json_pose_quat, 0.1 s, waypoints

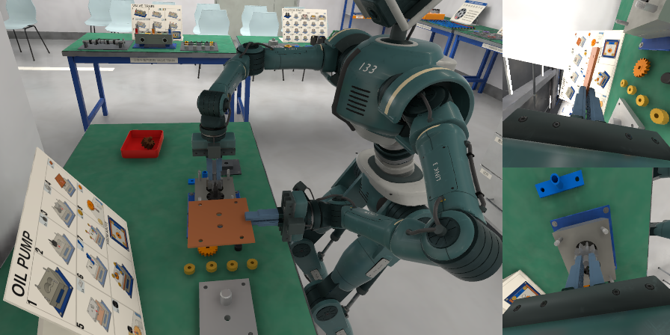R 489 30 121, -1 0 -100, -100 2 1, 11. L 421 251 145, 100 -1 -1, -1 1 -100, 4. Base. Camera 526 830 638, -15 -84 -52, -99 14 4
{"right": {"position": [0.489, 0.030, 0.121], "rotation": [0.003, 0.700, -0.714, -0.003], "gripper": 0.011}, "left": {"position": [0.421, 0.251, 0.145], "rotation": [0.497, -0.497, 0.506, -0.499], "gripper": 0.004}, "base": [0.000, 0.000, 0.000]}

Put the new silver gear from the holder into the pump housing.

{"right": {"position": [0.490, 0.030, 0.117], "gripper": 0.000}, "left": {"position": [0.421, 0.250, 0.146], "rotation": [0.500, -0.494, 0.502, -0.503], "gripper": 0.000}}
